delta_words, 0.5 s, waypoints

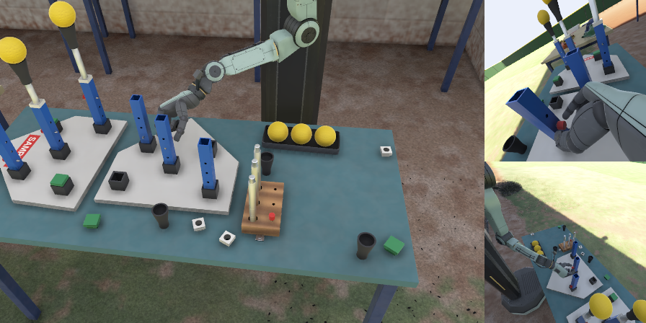R -263 860 986, -7 49 -87, -97 17 17, 15, tips 20 32 148, 20 81 150, 8 51 88, -14 49 79. Base. Camera 991, -2 71 71, 100 3 0

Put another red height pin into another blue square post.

R right 14 up 2 away 20 tipaway 1 ccw 1 open 1t500500500i500500500m500500501r500500500
